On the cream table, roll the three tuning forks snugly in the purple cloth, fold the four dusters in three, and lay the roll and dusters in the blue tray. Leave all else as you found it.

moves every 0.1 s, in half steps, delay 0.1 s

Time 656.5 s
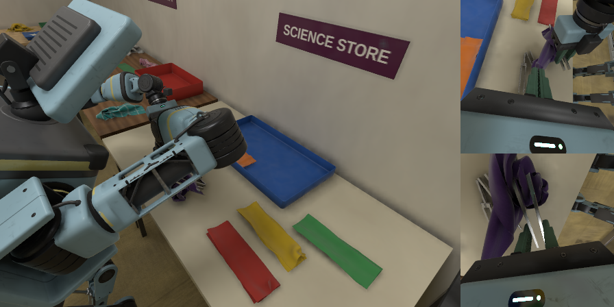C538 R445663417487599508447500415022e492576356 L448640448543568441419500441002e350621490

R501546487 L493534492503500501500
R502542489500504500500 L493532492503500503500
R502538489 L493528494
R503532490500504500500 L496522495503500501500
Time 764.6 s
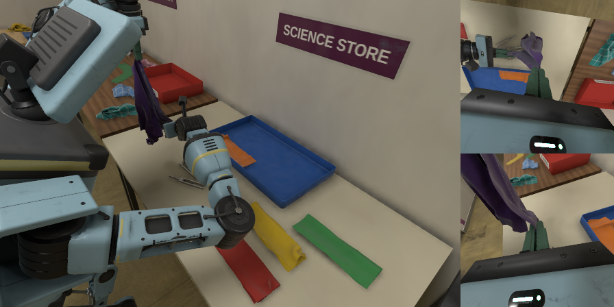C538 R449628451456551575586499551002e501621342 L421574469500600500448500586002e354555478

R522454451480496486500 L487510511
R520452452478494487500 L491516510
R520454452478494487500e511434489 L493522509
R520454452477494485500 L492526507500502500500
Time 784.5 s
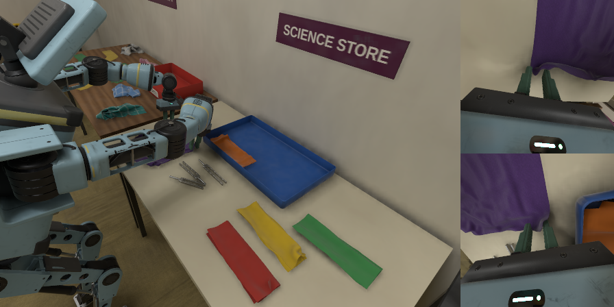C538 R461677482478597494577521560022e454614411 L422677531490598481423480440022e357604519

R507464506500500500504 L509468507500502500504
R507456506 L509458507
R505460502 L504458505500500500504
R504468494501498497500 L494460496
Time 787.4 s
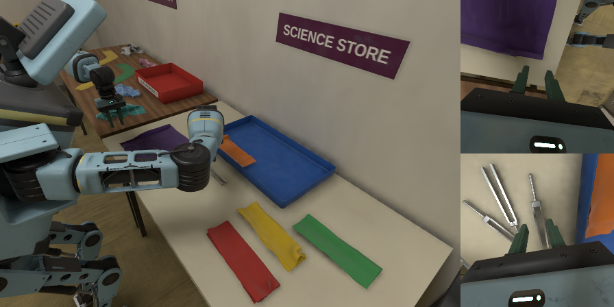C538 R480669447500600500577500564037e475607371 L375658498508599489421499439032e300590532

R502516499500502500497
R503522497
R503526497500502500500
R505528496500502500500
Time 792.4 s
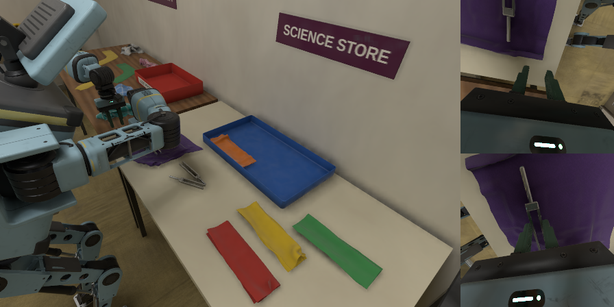C538 R411673483500600500576500565022e449612417 L375658498508599489421500439032e300590532

R498506501
hold
hold
R500500500
R500504500
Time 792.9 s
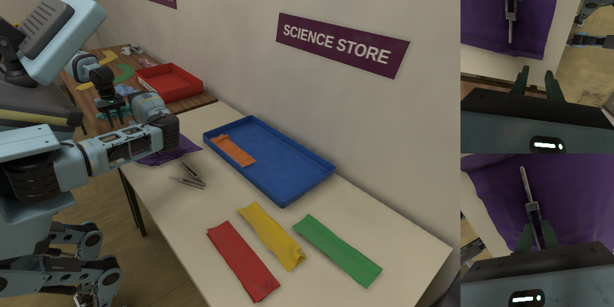C538 R411675483500600500576500565022e448612417 L375658498508599489421500439032e300590532

R500508500
R500510500
R500510500
R502510499
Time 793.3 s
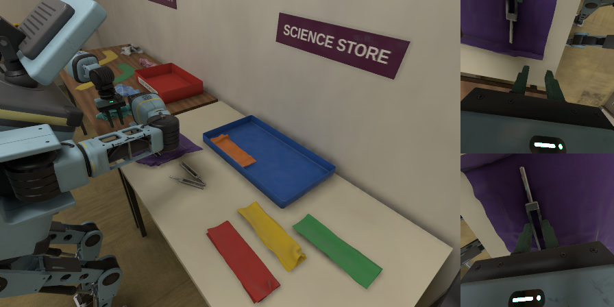C538 R411677483500600500576500565022e448613417 L375658498508599489421500439032e300590532

R502508499
hold
R500500500
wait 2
R500500500500500500510
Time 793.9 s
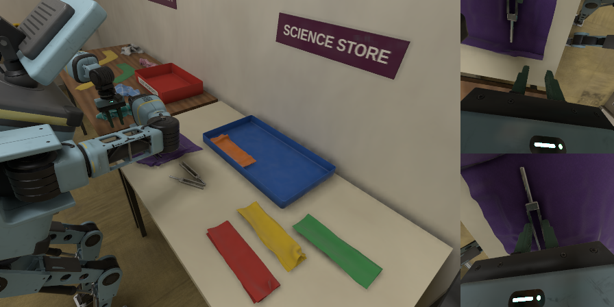C538 R411678483500600500576500565022e448614417 L375658498508599489421500439032e300590532

R500500500500500500508
hold
hold
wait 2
R502480499
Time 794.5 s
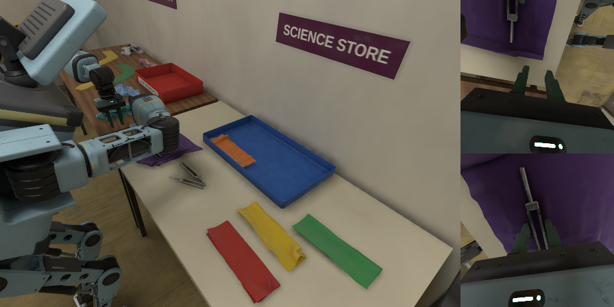C538 R411678483500600500576500565030e448614417 L375658498508599489421500439032e300590532

R503460497
R505452496
R508460493
R517472487
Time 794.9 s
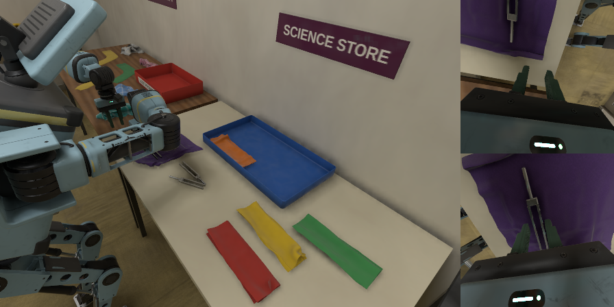C538 R411670482500600500576500565030e450610416 L375658498508599489421500439032e300590532

R525484482500500500503
R537490473501500502500e531488469
R548492464
R559494458501500502500
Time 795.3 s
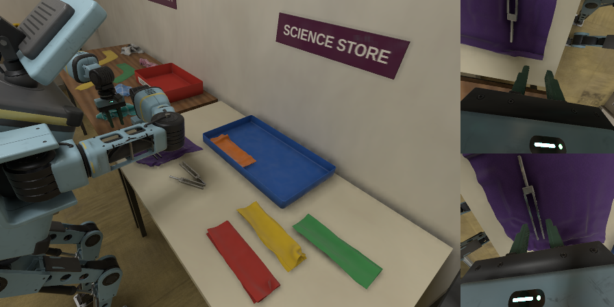C538 R418666477500600501576500565033e457607409 L375658498509599489421500439032e300590532

R564496454501498504500
R569496452503498503500
R569496452503500503500
R566498453e536496433
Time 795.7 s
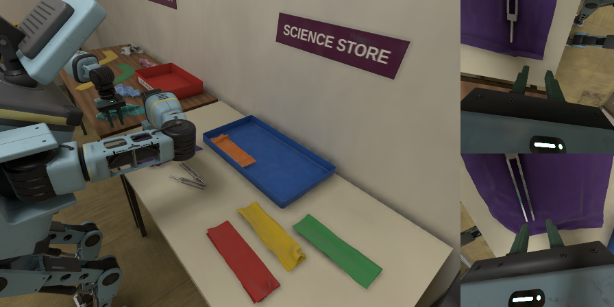C538 R434665466497600503575500566033e466608395 L375658498509599489421500439032e300590532

R561500453501500502500e530492439
R561502453500498500500
R562504450497498497500
R564506450
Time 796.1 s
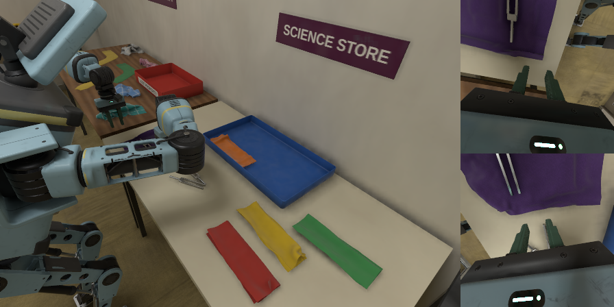C538 R447666456498600503575500566033e472607381 L375658498509599489421500439032e300590532

R562510450495500498500
R557512453497500497500
R547514461497500497500
R534516472e505496474
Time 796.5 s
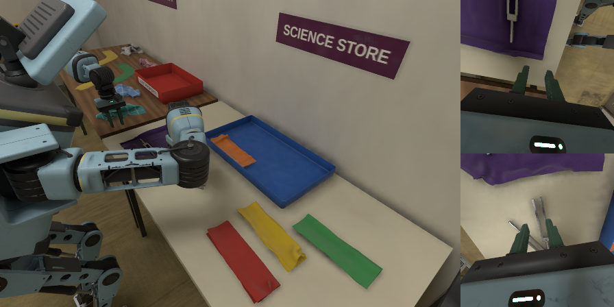C538 R458668447499600501575500566033e475608371 L375658498509599489421500439032e300590532

R521520481497500499500e502500484
R511524489
R507526495
R503516497
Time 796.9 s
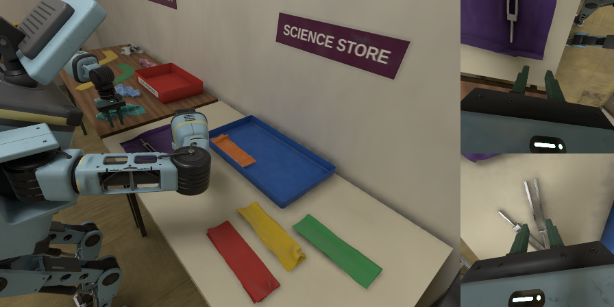C538 R462672443500600499575501566033e475609368 L375658498508599489421500439032e300590532

hold
R500500500
hold
hold
R500506500
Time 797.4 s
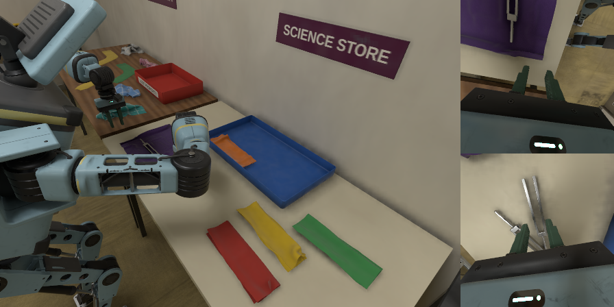C538 R462674443500600499575501566033e475609368 L375658498508599489421500439032e300590532

R501512502502500499500
R501516502
R501516502
R500514500
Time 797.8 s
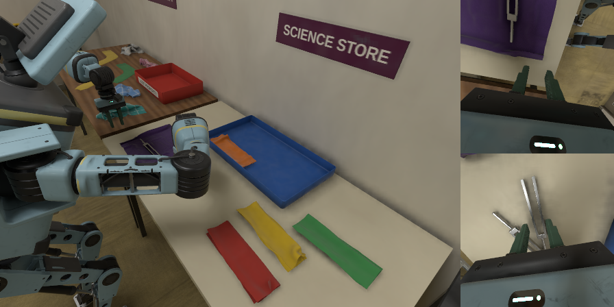C538 R463677443500600500575500566033e475611368 L375658498508599489421500439032e300590532

R500512500
hold
hold
R500500500
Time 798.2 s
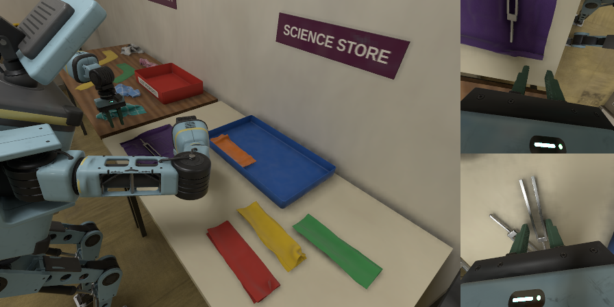C538 R463678443500600500575500566033e475612368 L375658498508599489421500439032e300590532

hold
R500500500500500500495
hold
R500500500500500500495
hold
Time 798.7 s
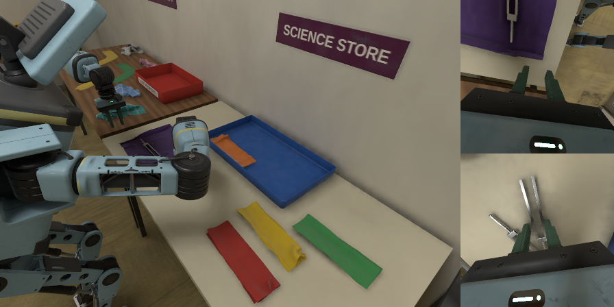C538 R463678443500600500575500566023e475612368 L375658498508599489421500439032e300590532

R500500500500500500495
hold
hold
hold
R499480503
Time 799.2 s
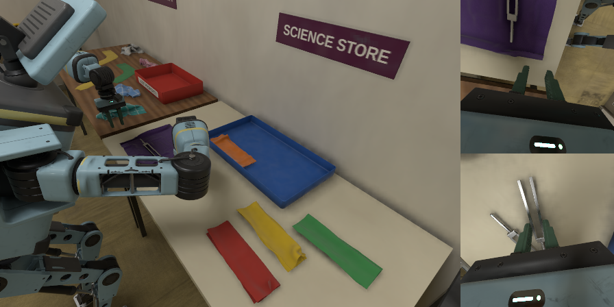C538 R463678443500600500575500566022e475612368 L375658498508599489421500439032e300590532

R495462504
R492454507500500500505
R487458511
R481466518
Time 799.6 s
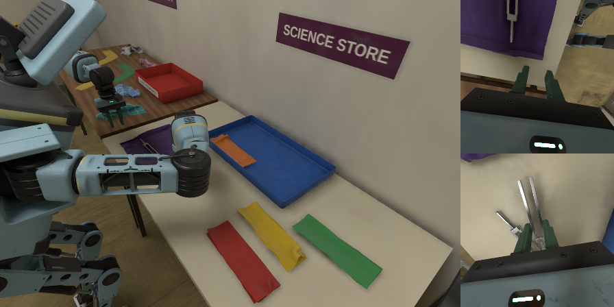C538 R461671444500600500575500566022e475608370 L375658498508599489421500439032e300590532

R471478526499502503500e495486532
R460484537498502505500e491490544
R453484546498500505500e487494554
R445488551498500507500e482500560
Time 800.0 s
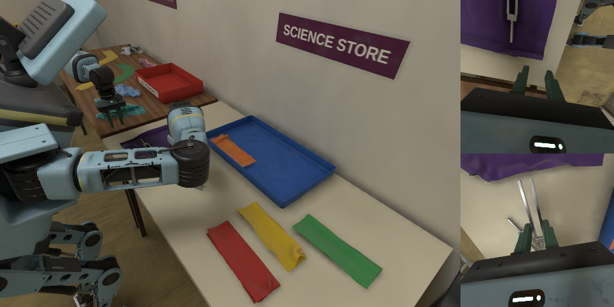C538 R455666451498600499575502566022e473606379 L375658498508599489421500439032e300590532

R440490555499502509500e479502562
R440492555499502509500e475502563
R442494556498502507500
R442498555497500508500
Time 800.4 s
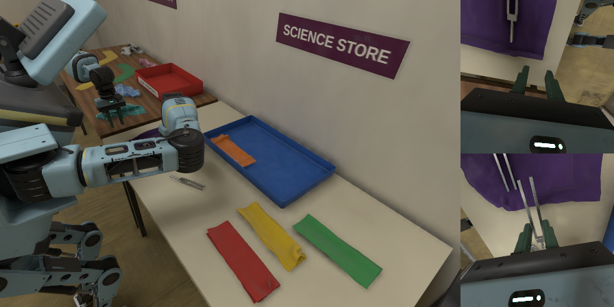C538 R442664463492600498576508565022e468607392 L375658498508599489421500439032e300590532

R443500552494500507500
R442502555493500505500
R440506555493500505500
R440510555493500505500e444504571
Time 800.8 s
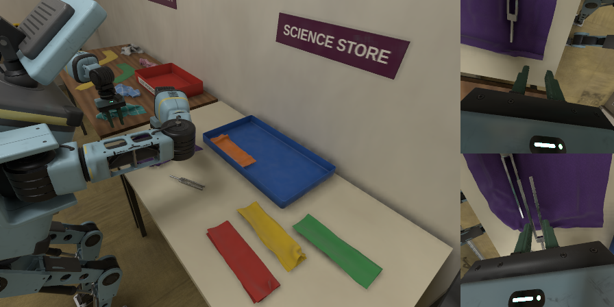C538 R430664474487599493575514564022e458609407 L375658498508599489421500439032e300590532

R444512554493500503500e440500566
R450512547493498503500
R459514537493498503500
R471520526495500504500
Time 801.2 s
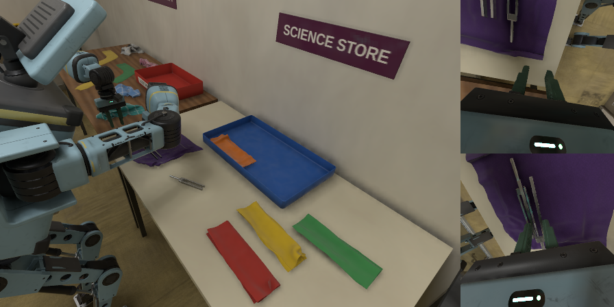C538 R418667485484598487574521564022e445610420 L375658498508599489421500439032e300590532

R482524515
R490528508499500503500
R495528504
R497518503
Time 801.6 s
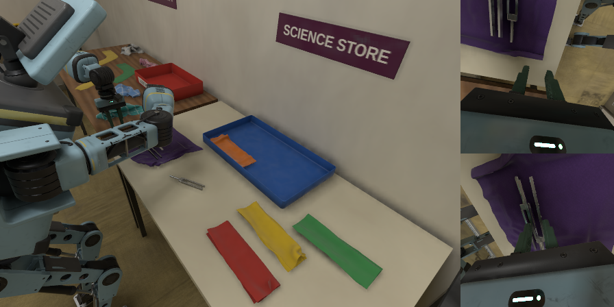C538 R414673488482597484574524563022e441613422 L375658498508599489421500439032e300590532

hold
hold
hold
R500500500
R499504498
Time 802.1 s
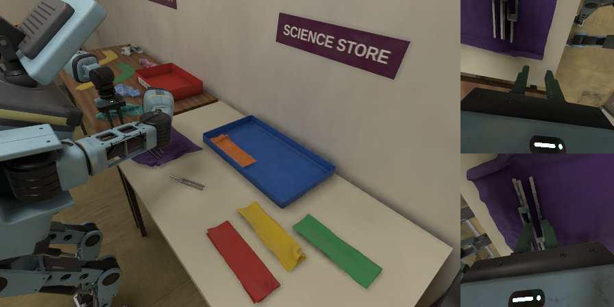C538 R414674489482597485574524563022e441614422 L375658498508599489421500439032e300590532

R497508499
R497510499
R497510499
R497508499
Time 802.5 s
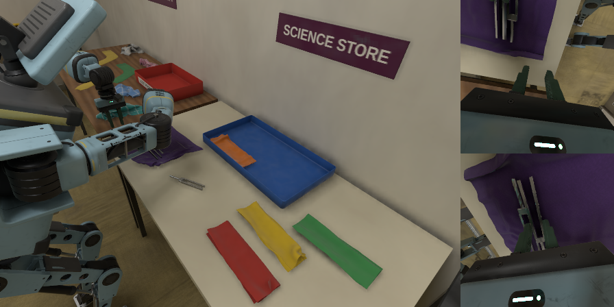C538 R414677488482597484574524563022e441615422 L375658498508599489421500439032e300590532

R499506498
hold
R500500500
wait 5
R502500499500500500510
R502500499500500500507
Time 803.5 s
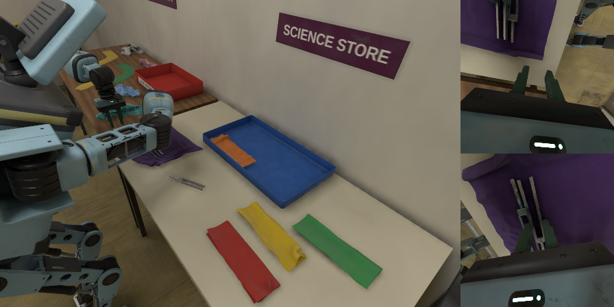C538 R413677488482597485574524563022e441615422 L375658498508599489421500439032e300590532

hold
hold
hold
hold
R503480501
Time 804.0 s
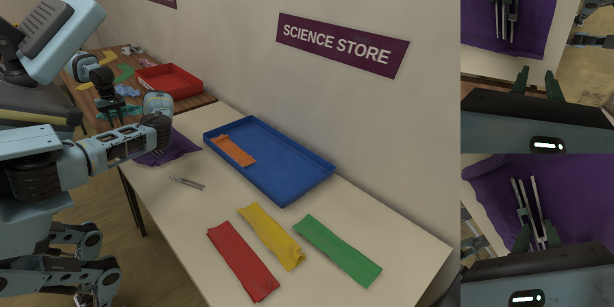C538 R414677488482597485574524563029e441615422 L375658498508599489421500439032e300590532

R507460502501500497500
R508456499503500497503
R509466495503498497500
R514476486503496497500
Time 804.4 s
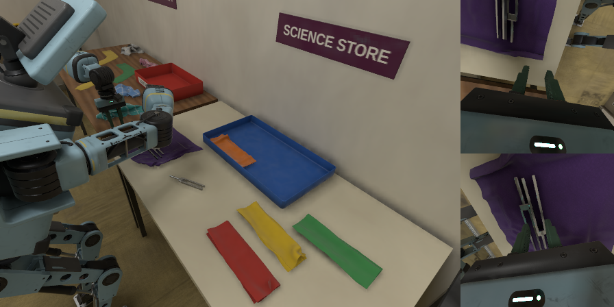C538 R415670488484598486574522564032e443611421 L375658498508599489421500439032e300590532

R522486474506492498500
R531492463506490498500
R539492451507488497500e554490451
R546494442507486497500
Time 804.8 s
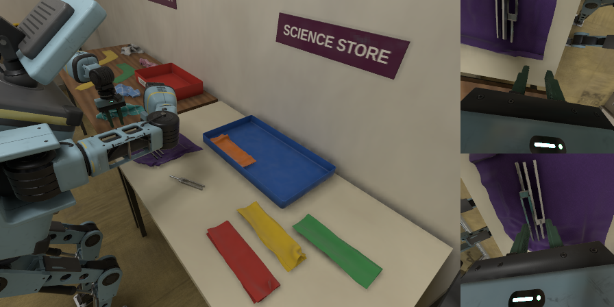C538 R421666480487599490570516570032e453610413 L375658498509599489421500439032e300590532

R550494436509484496500
R551496433509484496500
R551496431507484497500
R550500434507484497500
